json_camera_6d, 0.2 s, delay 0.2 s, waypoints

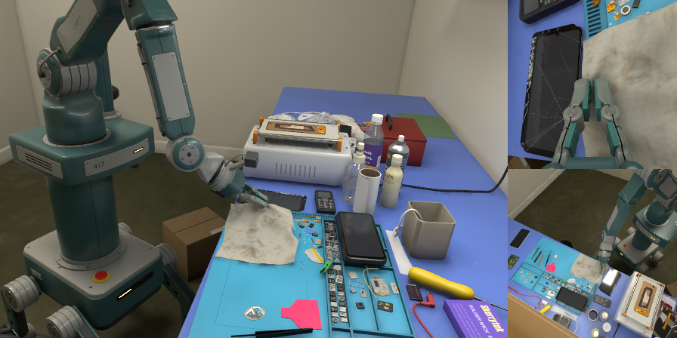R 16 70 888, 77 52 38, -15 72 -68, 3. Base. Camera 474, 4 -90 -43
{"arm": {"position": [0.016, 0.070, 0.888], "rotation": [0.624, -0.461, -0.631, -0.153, 0.720, -0.677], "gripper": 0.003}, "base": [0.000, 0.000, 0.000]}

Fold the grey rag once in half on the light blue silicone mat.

{"arm": {"position": [0.017, 0.061, 0.876], "rotation": [0.591, -0.265, -0.761, -0.141, 0.896, -0.422], "gripper": 0.006}, "base": [0.000, 0.000, 0.000]}
